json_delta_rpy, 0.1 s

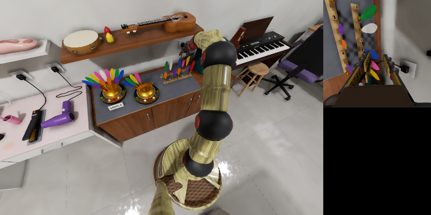R 837 -258 215, 59 6 -81, 80 8 59, 34. Base. Camera 43 168 809, 49 -15 -86, -29 -96 0

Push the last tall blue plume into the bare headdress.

{"arm": {"position": {"x": 5.8, "y": -0.6, "z": -7.3}}}
